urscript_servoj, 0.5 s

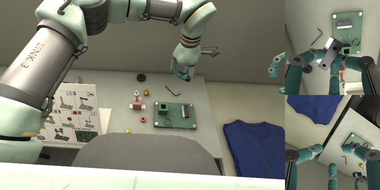R joints 115 75 -91 119 -124 136 86, 360 -392 350, 0 0 -100, 0 100 0, 45, tips 0 -31 147, 26 15 146, -26 15 146. L joints 103 -8 -106 73 -95 87 -104, 480 -142 233, -2 -7 -100, -91 -41 5, 13, tips 0 12 143, 22 -11 147, -6 2 143. Torso joints 484. Base. Head 3 56. Camera 97 0 647, 55 3 -83, 5 -100 0
servoj([2.0084, 1.3079, -1.5911, 2.0796, -2.1579, 2.3702, 1.4969]) # right
rq_move(174) # right
set_thumb([0.000, -0.031, 0.147]) # right
set_index([0.026, 0.015, 0.146]) # right
set_middle([-0.026, 0.015, 0.146]) # right
servoj([1.8049, -0.1355, -1.8508, 1.2808, -1.6641, 1.5202, -1.8217]) # left
rq_move(232) # left
set_thumb([0.000, 0.012, 0.143]) # left
set_index([0.022, -0.011, 0.147]) # left
set_middle([-0.006, 0.002, 0.143]) # left
set_torso([0.484])
set_base([0.000, 0.000, 0.0000])
set_head([0.0526, 0.9784])

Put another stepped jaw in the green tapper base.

rq_move(173) # right
set_index([0.027, 0.016, 0.146]) # right
set_middle([-0.026, 0.016, 0.146]) # right
servoj([1.6890, -0.0970, -1.9053, 1.4404, -1.7581, 1.3361, -2.0308]) # left
rq_move(255) # left
set_thumb([0.000, 0.004, 0.139]) # left
set_index([0.001, 0.003, 0.135]) # left
set_middle([0.011, 0.001, 0.134]) # left
